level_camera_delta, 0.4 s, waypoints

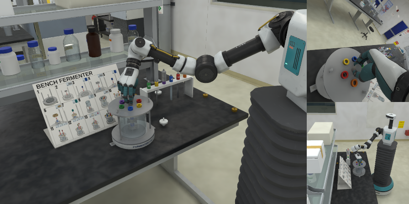R -118 515 1014, -9 99 -6, -28 -8 -96, 13, tips 15 32 124, 23 59 125, 6 61 125, -10 43 55, -22 42 51. Base. Camera 710, -2 46 89, 100 4 0

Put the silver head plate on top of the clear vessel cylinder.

R501500500500500500512t500491500i500509500m500509500r500499501l501500500 B500500500
